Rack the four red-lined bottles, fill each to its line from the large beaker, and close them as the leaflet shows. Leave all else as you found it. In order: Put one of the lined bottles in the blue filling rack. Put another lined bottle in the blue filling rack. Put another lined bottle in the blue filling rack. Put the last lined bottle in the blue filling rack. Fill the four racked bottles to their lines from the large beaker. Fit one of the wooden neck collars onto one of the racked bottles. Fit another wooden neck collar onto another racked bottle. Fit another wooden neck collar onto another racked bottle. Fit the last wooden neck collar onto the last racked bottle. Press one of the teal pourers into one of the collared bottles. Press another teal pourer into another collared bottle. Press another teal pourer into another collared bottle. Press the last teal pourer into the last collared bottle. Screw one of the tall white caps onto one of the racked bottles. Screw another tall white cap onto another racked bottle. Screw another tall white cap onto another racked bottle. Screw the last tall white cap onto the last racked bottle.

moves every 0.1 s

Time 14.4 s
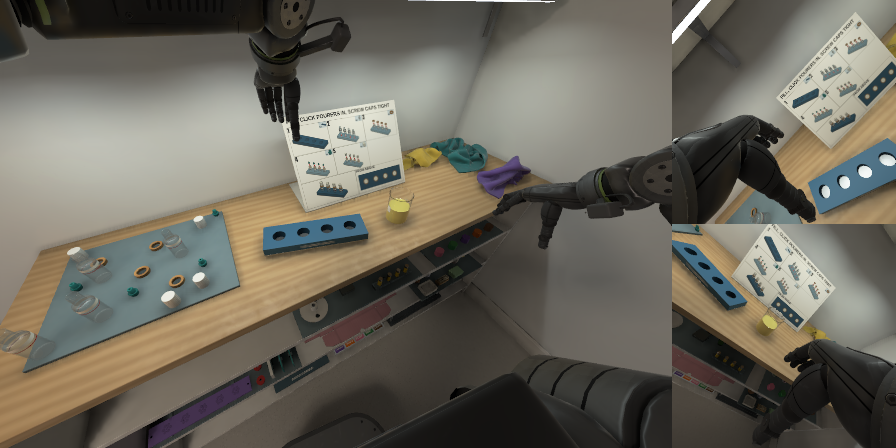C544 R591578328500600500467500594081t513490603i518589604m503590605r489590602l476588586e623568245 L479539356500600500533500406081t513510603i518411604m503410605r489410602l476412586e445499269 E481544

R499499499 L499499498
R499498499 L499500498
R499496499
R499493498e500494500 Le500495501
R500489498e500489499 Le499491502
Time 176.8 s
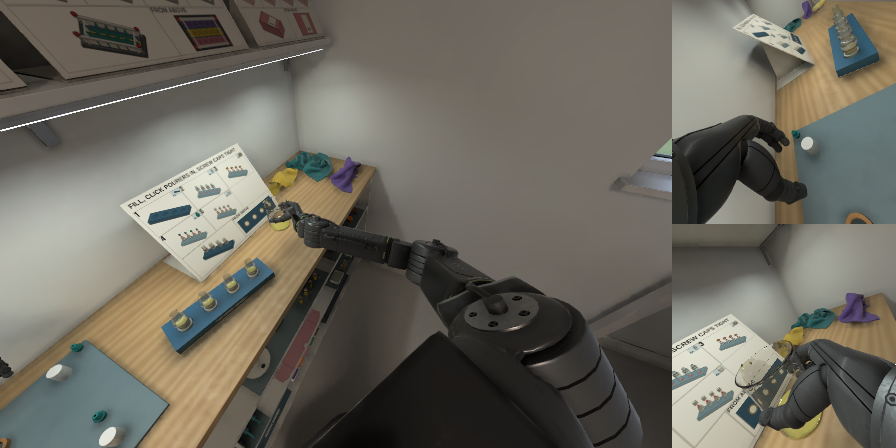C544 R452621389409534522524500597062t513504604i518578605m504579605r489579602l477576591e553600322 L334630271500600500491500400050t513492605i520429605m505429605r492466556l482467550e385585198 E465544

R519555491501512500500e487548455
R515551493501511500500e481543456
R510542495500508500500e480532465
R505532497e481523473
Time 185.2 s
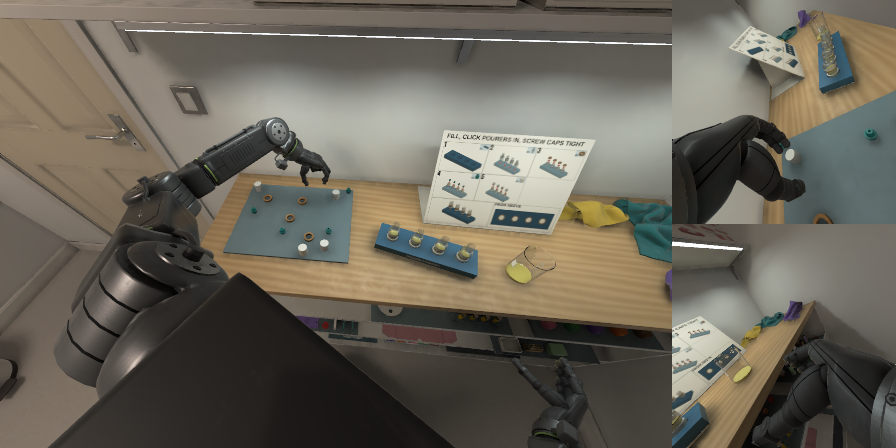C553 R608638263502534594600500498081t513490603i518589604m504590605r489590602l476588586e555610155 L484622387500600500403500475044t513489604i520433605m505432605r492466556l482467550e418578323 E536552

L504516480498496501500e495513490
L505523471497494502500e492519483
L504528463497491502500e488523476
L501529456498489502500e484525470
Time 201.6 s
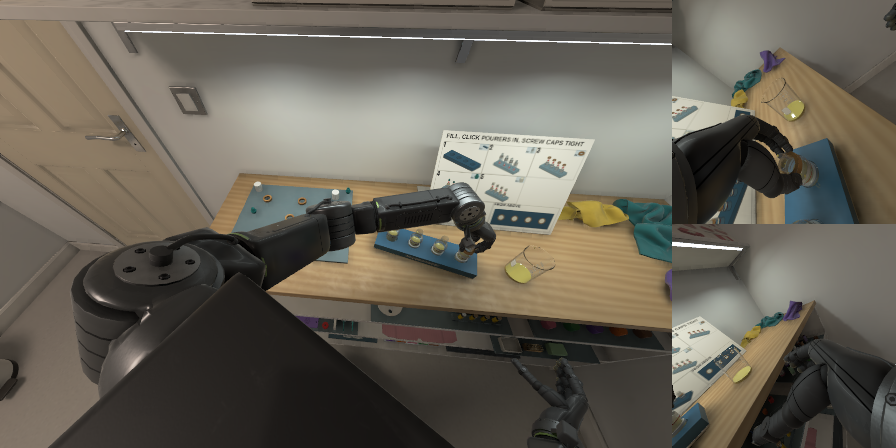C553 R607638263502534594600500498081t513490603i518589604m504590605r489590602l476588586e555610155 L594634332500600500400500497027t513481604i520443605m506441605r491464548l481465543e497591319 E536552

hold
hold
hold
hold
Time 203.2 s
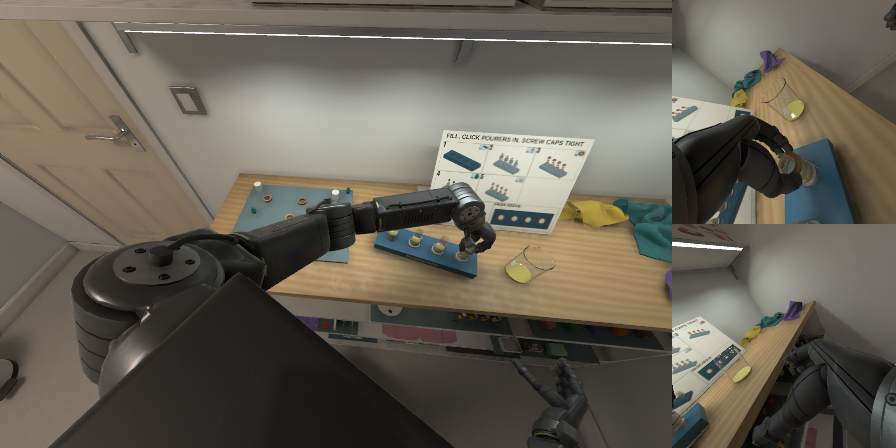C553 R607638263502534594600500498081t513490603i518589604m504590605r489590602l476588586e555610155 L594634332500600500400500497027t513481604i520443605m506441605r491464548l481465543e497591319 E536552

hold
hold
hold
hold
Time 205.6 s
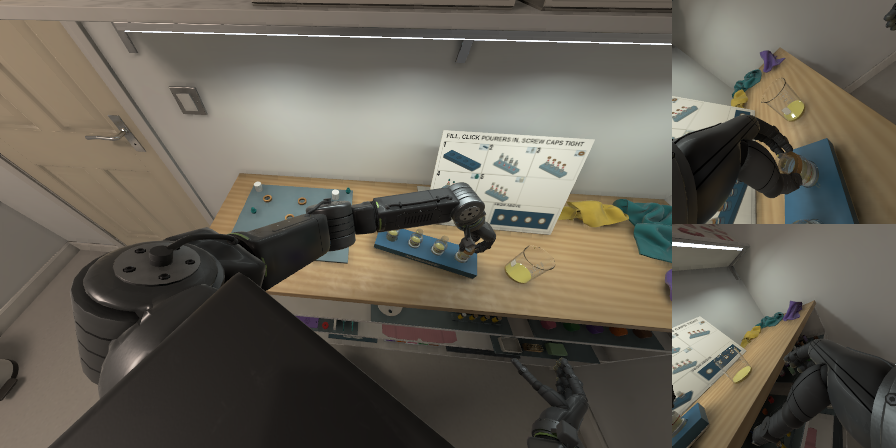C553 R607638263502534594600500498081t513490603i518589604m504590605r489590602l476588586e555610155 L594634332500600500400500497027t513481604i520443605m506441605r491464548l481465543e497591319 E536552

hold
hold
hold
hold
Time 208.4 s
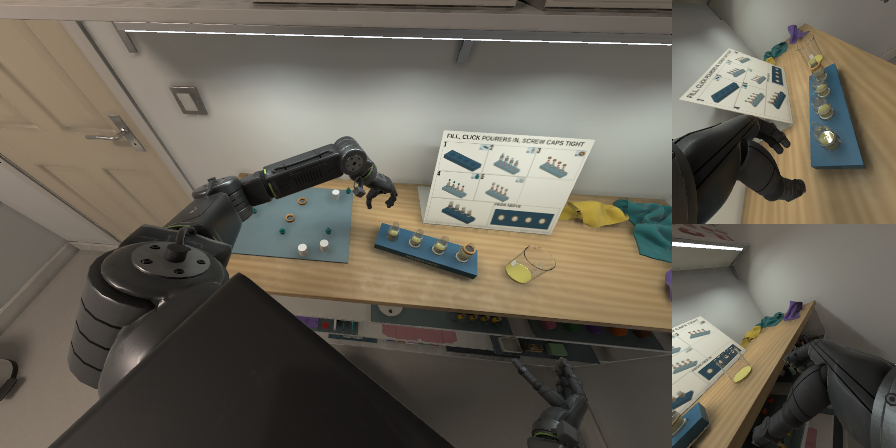C553 R608638263502534594600500498081t513490603i518589604m504590605r489590602l476588586e555610155 L530623364500600501402500479044t513489605i520433605m506433605r492467555l482467550e441586331 E536552

L434506532500495501500
L434506532500495501500
L434506532500495501500
L435506531500495500500
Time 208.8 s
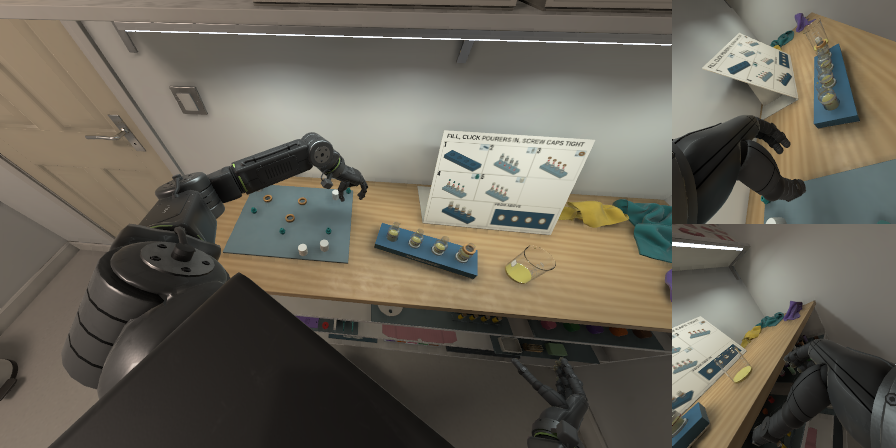C553 R608638263502534594600500498081t513490603i518589604m504590605r489590602l476588586e555610155 L510625374500600500403500474044t513489605i520433605m506433605r492467555l482467550e428582328 E536552

L435506531500495500500
L435506532500495500500e473482491
L435509532500495500500
L436512531500495501500
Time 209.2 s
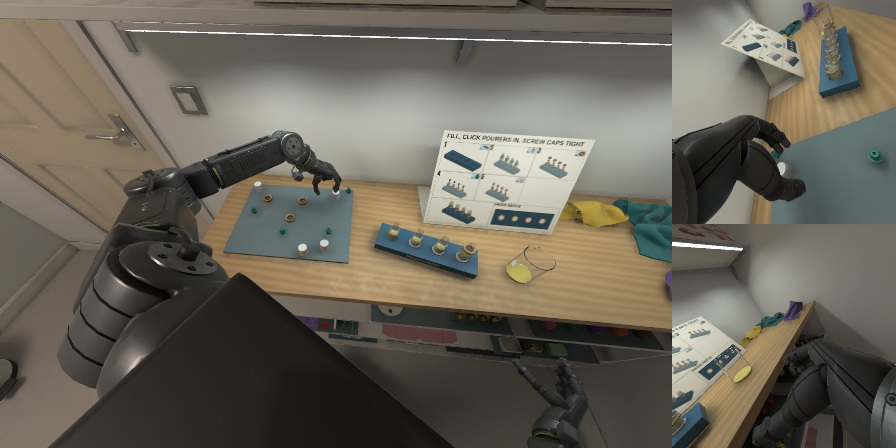C553 R608638263502534594600500498081t513490603i518589604m504590605r489590602l476588586e555610155 L490627384500600500405500469044t513489605i520433605m506433605r492467555l482467550e419577325 E536552

L438517530500495501500
L441522528500495501500
L451527523501496500500
L463530517501496500500
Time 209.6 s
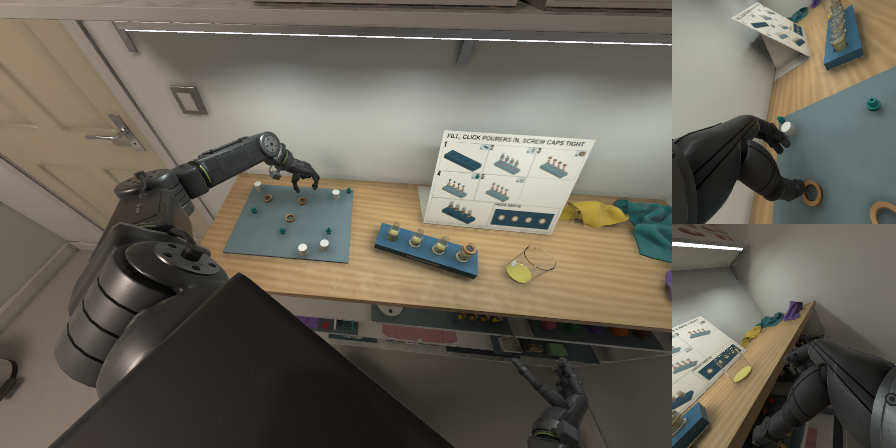C553 R608638263502534594600500498081t513490603i518589604m504590605r489590602l476588586e556610155 L473634393500600500406500465044t513489605i520433605m506433605r492467555l482467550e417576323 E536552

L477529510
L488525504
L495517501500499501500
hold
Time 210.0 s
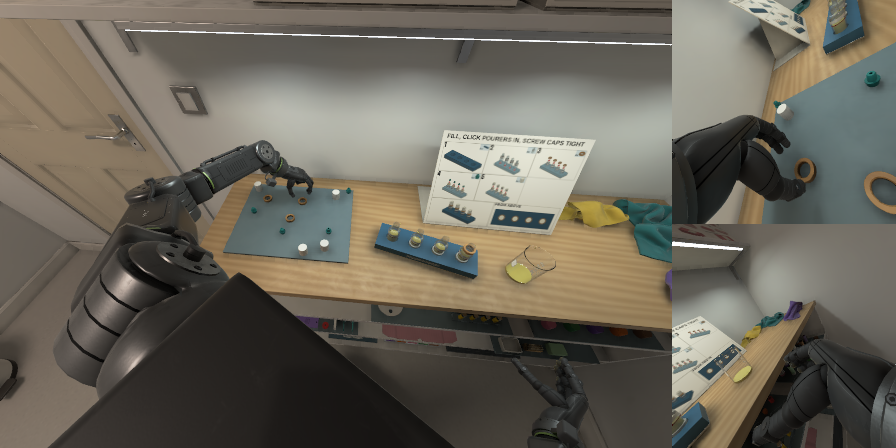C553 R608638263502534594600500498081t513490603i518589604m504590605r489590602l476588586e556610155 L469642395500600500407500463044t513489605i520433605m506433605r492467555l482467550e418580323 E536552

hold
hold
hold
hold
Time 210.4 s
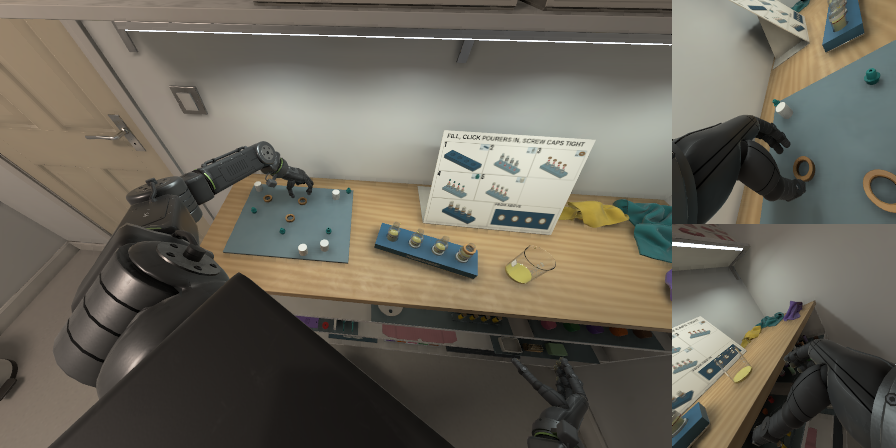C553 R608638263502534594600500498081t513490603i518589604m504590605r489590602l476588586e556610155 L469642395500600500407500463044t513489605i520433605m506433605r492467555l482467550e419580323 E536552

hold
hold
L502498498
hold
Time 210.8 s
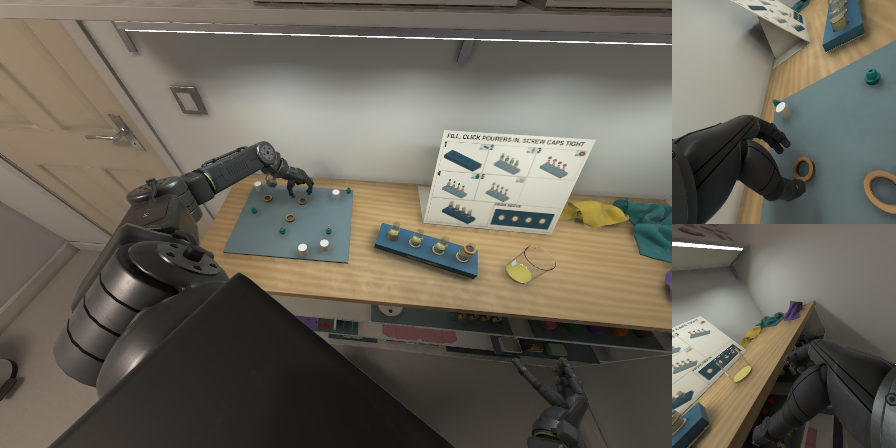C553 R608638263502534594600500498081t513490603i518589604m504590605r489590602l476588586e556610155 L469642395500600500407500463044t513489605i520433605m506433605r492467555l482467550e419580323 E536552

hold
L501499498
hold
hold
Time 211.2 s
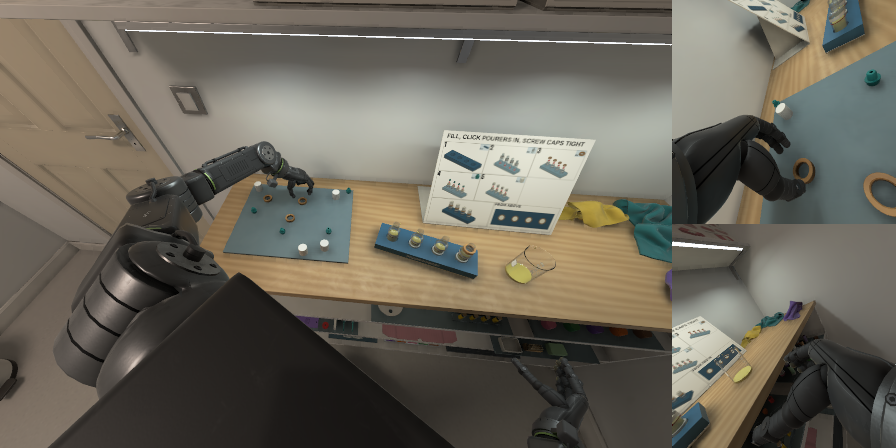C553 R608638263502534594600500498081t513490603i518589604m504590605r489590602l476588586e556610155 L469642395500600500407500463044t513489605i520433605m506433605r492467555l482467550e419580323 E536552

hold
hold
hold
hold
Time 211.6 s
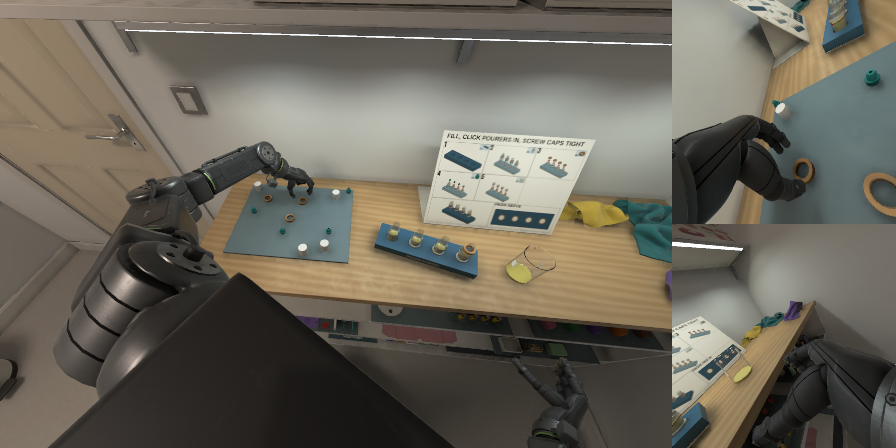C553 R608638263502534594600500498081t513490603i518589604m504590605r489590602l476588586e556610155 L469642395500600500407500463044t513489605i520433605m506433605r492467555l482467550e419580323 E536552

hold
hold
hold
hold
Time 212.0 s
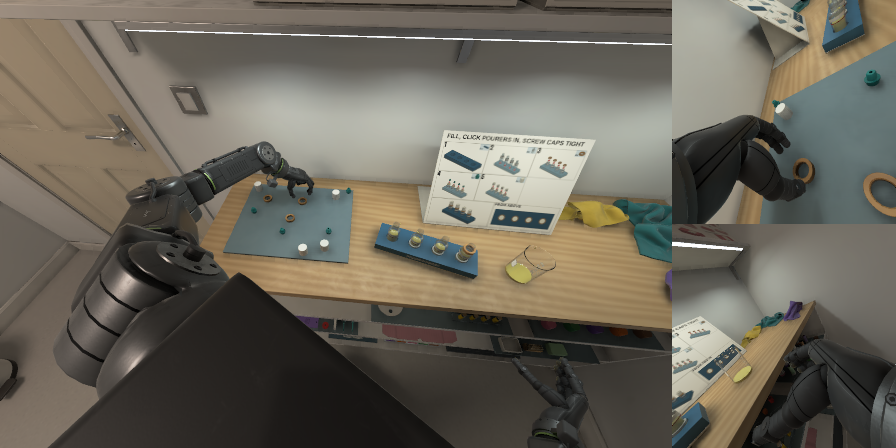C553 R608638263502534594600500498081t513490603i518589604m504590605r489590602l476588586e556610155 L469642395500600500407500463044t513489605i520433605m506433605r492467555l482467550e419580323 E536552

hold
hold
hold
hold
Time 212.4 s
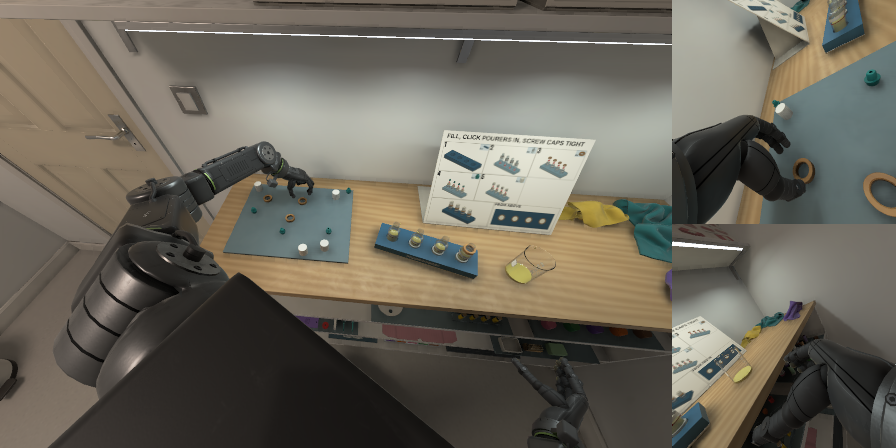C553 R608638263502534594600500498081t513490603i518589604m504590605r489590602l476588586e556610155 L469642395500600500407500463044t513489605i520433605m506433605r492467555l482467550e419580323 E536552

hold
hold
hold
hold
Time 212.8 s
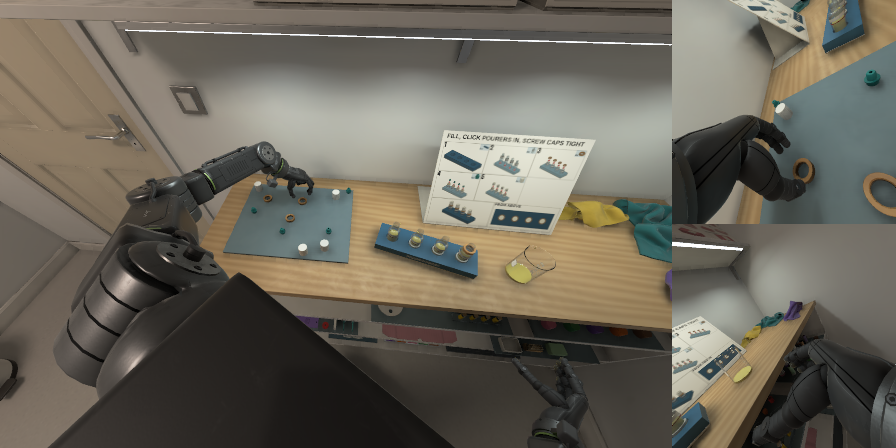C553 R608638263502534594600500498081t513490603i518589604m504590605r489590602l476588586e556610155 L469642395500600500407500463044t513489605i520433605m506433605r492467555l482467550e419580323 E536552

hold
L500506499
L500513498
L500520498501500500500
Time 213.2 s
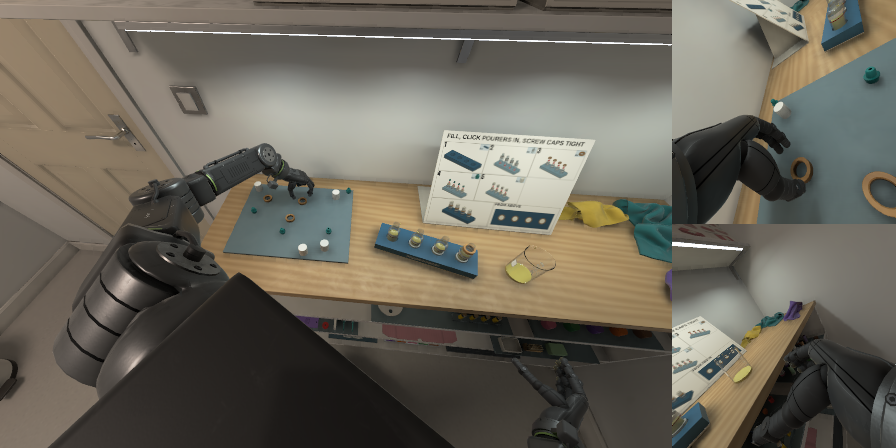C553 R608638263502534594600500498081t513490603i518589604m504590605r489590602l476588586e556610155 L469645395500600500407500463044t513489605i520433605m506433605r492467555l482467550e419581323 E536552

L500522499
L500518499
L500512499
L500506499
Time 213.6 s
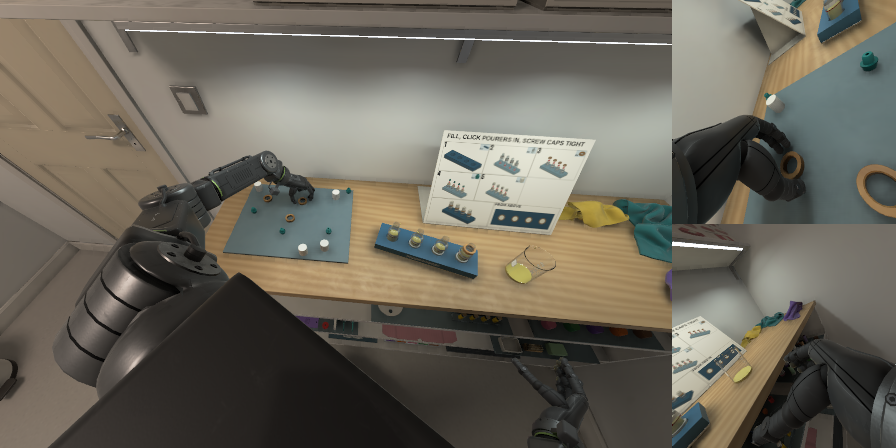C553 R608638263502534594600500498081t513490603i518589604m504590605r489590602l476588586e556610155 L469650394500600500407500463044t513489605i520433605m506433605r492467555l482467550e421584322 E536552

hold
hold
hold
hold
